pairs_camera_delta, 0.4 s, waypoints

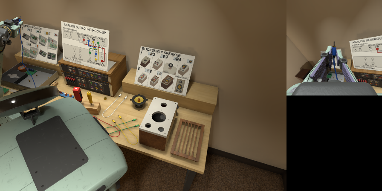R -725 -423 1116, -6 -61 79, 93 26 27, 11. Base. Camera 1921, 1 -73 -68

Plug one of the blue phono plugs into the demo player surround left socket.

position x=-25 y=+7 z=-2 rotation rx=-0.3 ry=-5.5 rz=+2.2 grip=-11 | base forward=+0 left=+0 turn_left=+0.0
